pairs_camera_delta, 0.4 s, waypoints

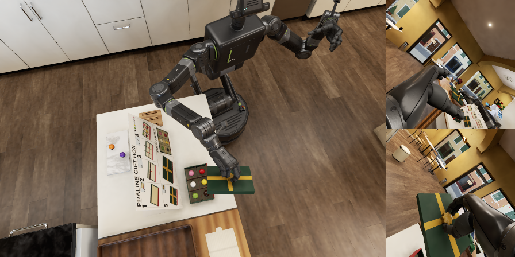R 144 188 867, 12 82 55, 69 33 -65, 29, tips 16 24 125, 24 69 125, 6 68 125, -10 42 56, -22 41 51. L 569 -402 955, -85 47 -25, -52 -62 59, 96, tips 15 12 123, 21 -106 124, 4 -106 125, -13 -107 122, -28 -104 102. Base. Camera 1940, -4 -43 -90

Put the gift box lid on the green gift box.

R: position x=-35 y=+25 z=+17 rotation rx=+5.2 ry=+13.8 rz=+11.9 grip=-15 thumb thumb_x=+1 thumb_y=+19 thumb_z=-5 index index_x=-1 index_y=-9 index_z=-2 middle middle_x=+0 middle_y=-9 middle_z=-3 ring ring_x=+0 ring_y=-1 ring_z=+1 little little_x=+1 little_y=-1 little_z=+1 | L: position x=+0 y=+1 z=+0 rotation rx=-0.1 ry=+0.0 rz=+0.0 | base forward=+0 left=+0 turn_left=+0.0
